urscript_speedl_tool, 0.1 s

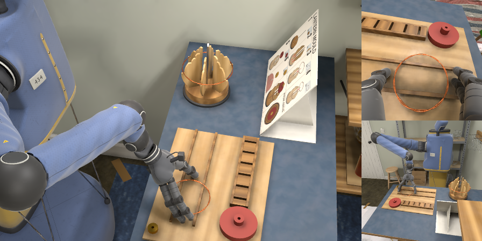R 14 1318 977, 58 80 -16, -17 -6 -98, 150, tips 0 -87 177, 15 85 178, -15 86 178. Base. Camera 1353, -1 71 70, 100 1 0

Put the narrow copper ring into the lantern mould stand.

speedl(in_tool([0.000, 0.000, 0.000, 0.00, 0.00, 0.00]), a=5)
rq_move(18)
set_thumb([0.000, 0.082, -0.002])
set_index([0.000, -0.085, -0.006])
set_middle([0.000, -0.075, -0.004])
set_base([0.000, 0.000, 0.00])
